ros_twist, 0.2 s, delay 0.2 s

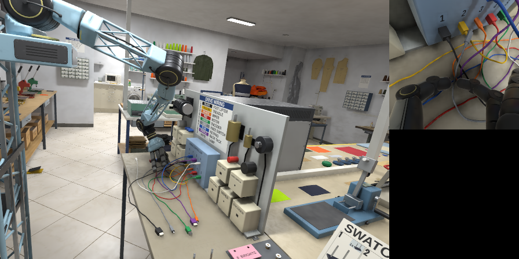R 637 165 35, 41 -43 -81, -53 -83 17, 9, tips 0 -18 158, 30 124 157, 0 15 160, -30 124 157. Base. Camera 230 -982 565, 43 87 -24, 90 -41 11

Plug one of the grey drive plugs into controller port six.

twist: {linear: {x: 0.000, y: 0.000, z: 0.000}, angular: {x: 0.00, y: 0.00, z: 0.00}}
gripper: {position: 0.000}
thumb: {thumb_x: 0.000, thumb_y: 0.006, thumb_z: 0.001}
index: {index_x: 0.000, index_y: 0.000, index_z: 0.000}
middle: {middle_x: 0.000, middle_y: -0.015, middle_z: 0.000}
ring: {ring_x: 0.000, ring_y: 0.000, ring_z: 0.000}
cmd_vel: {linear: {x: 0.000, y: 0.000}, angular: {z: 0.00}}
